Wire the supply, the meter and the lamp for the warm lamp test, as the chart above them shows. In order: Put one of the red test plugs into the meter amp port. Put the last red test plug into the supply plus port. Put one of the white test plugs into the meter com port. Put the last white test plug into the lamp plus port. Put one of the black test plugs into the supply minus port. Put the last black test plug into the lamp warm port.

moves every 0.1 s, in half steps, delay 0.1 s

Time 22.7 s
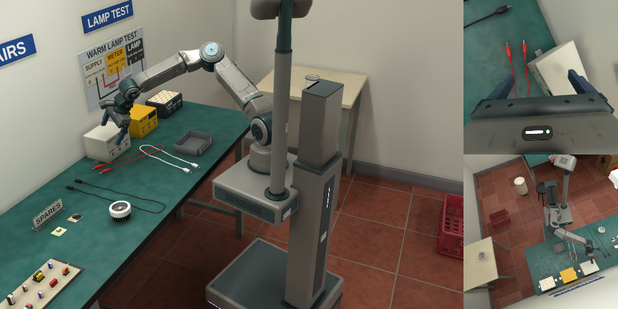C530 R371721664454589506442465573110e478646690

R486548446469510487500
R490544452472510488500
R492552449475506487500e470540494
R493566440475502483500
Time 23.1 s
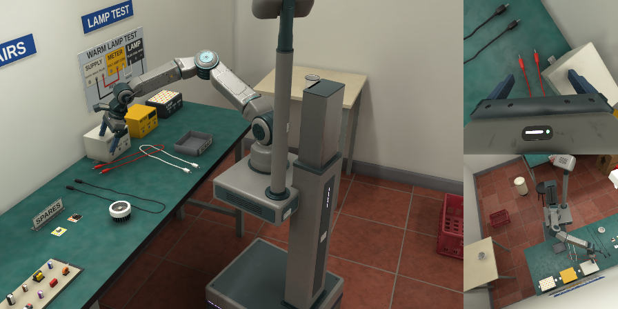C530 R368726658459591495448481583110e472655690

R494576432474498480500
R492508499501500498500 B500500500
hold
R493504497491496496500
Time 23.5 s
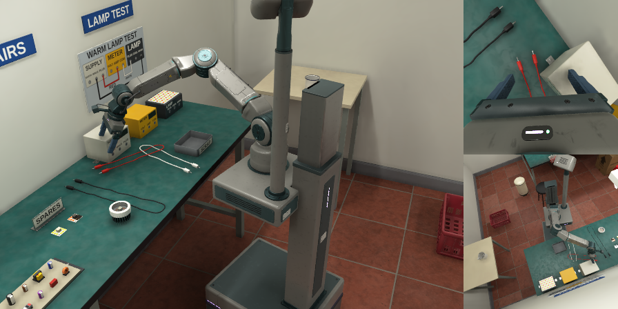C530 R366726658457590500454478586110e471651687

R504502502
hold
R502500501494500498460
R504484495493502501460
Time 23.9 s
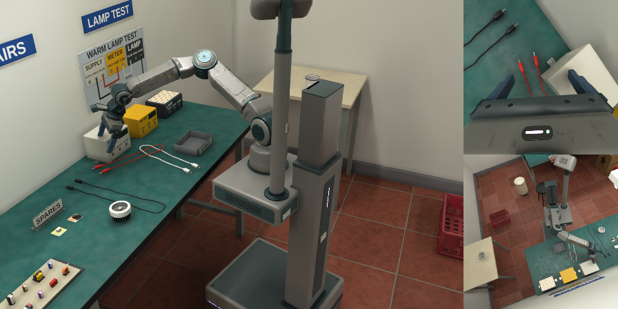C530 R366726657458591496452482586110e471653688

R511472481489504506460
R522476455484506513481
R528492445479510517500
R527514442479510519500
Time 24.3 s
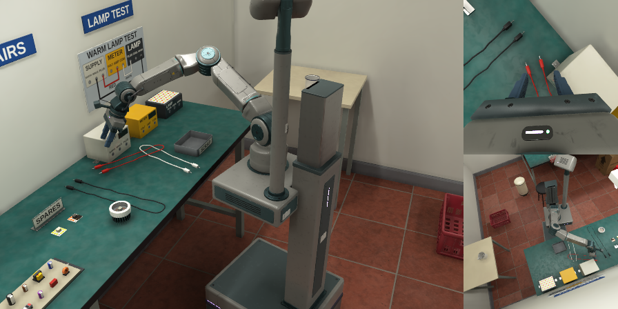C530 R369722652452587490457487589052e475650689

R520530454479510519500
R510544478479510519500
R500548500477512518500e502506510
R494548508477512518500e499522517
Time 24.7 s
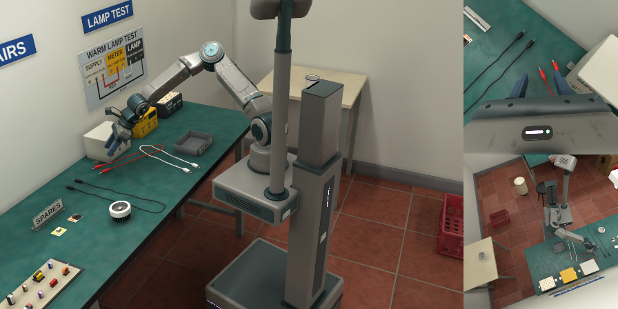C530 R372729644439577482465495594052e479646690

R494540508480508515500e501538529
R498524504489504510500e503530523
R499506502496502505500e502514512
Re501502503
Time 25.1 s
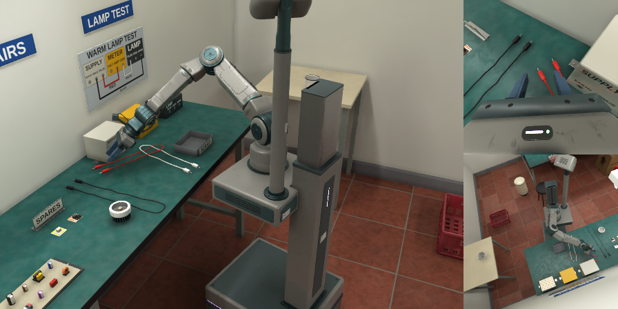C530 R371736646431569477470502595052e479652694

hold
R496508500500500500483
R480536496502502501500
R469562491
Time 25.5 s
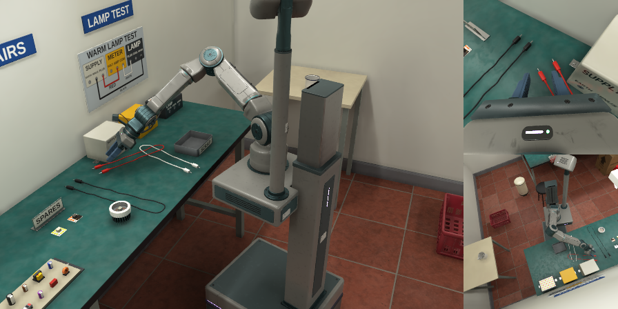C530 R370737646431569477470502595035e479653695

R471570492502502501500
R485558496
R494536499502502501500
R497518501
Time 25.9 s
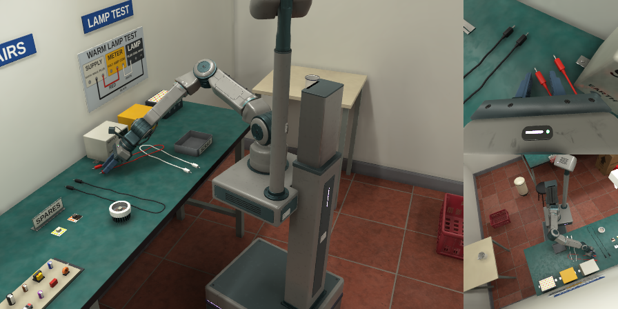C530 R366750644431569478471501596034e472666696

hold
R500508500501500498466
hold
hold
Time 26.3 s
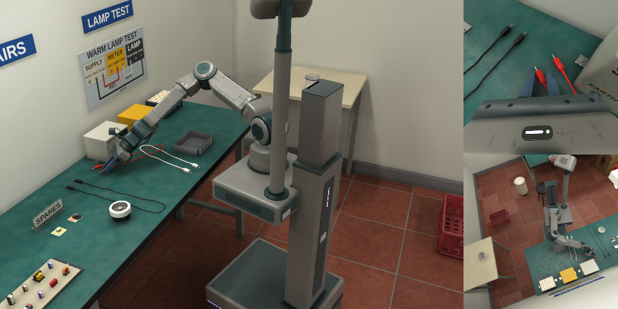C530 R365750645430569480472500596012e472668697

hold
hold
R500508496
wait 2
R510472507498504499500
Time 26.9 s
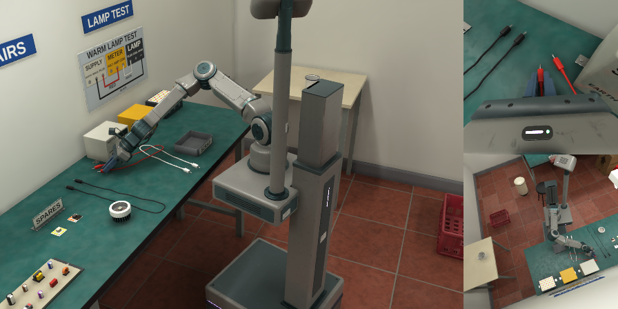C530 R365750645430568480472500596011e472668697

R524436519498510499500e534446506
R539412545500518500500e555430513
R549420563501522498500e568432519
R556450583501522498500
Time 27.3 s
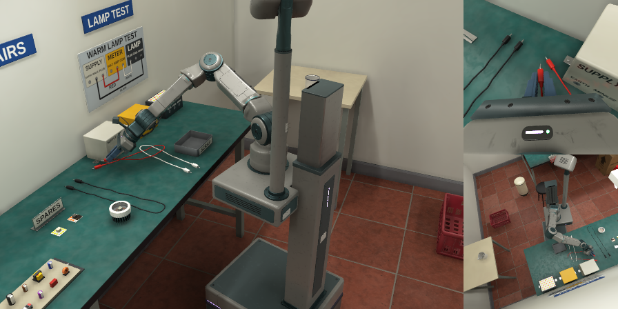C530 R370739648429568484479500598011e478660698

R562476594500522500500
R565492602500522500500
R565498602500522500500
R566500600500522500500e580498532
